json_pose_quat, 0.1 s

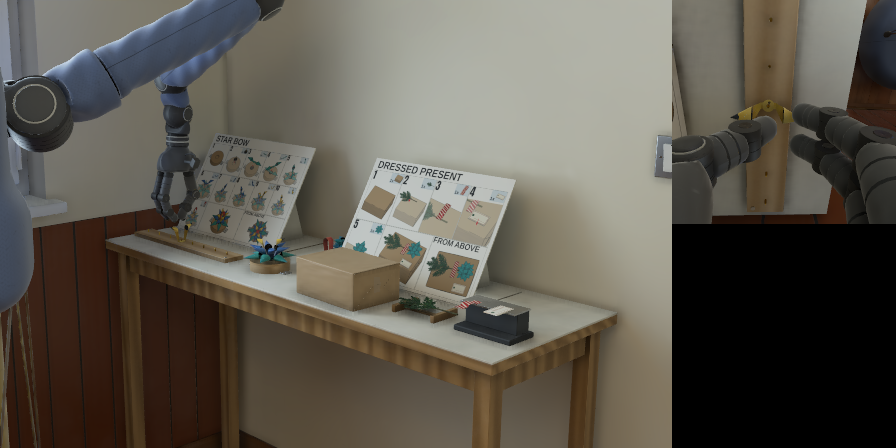R 555 -531 93, -4 5 -100, -54 84 6, 12, tips 0 -18 177, 15 16 179, -15 17 178. Base. Camera -2056 -443 645, 96 -19 -22, -19 -98 1
{"arm": {"position": [0.555, -0.531, 0.093], "rotation": [0.013, 0.283, -0.959, -0.030], "gripper": 0.012, "thumb": [0.000, -0.018, 0.177], "index": [0.015, 0.016, 0.179], "middle": [-0.015, 0.017, 0.178]}, "base": [0.000, 0.000, 0.000]}

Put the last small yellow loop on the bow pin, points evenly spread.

{"arm": {"position": [0.558, -0.529, 0.086], "rotation": [0.008, 0.283, -0.959, -0.029], "thumb": [0.000, -0.017, 0.177], "index": [0.015, 0.016, 0.178], "middle": [-0.015, 0.016, 0.178]}}
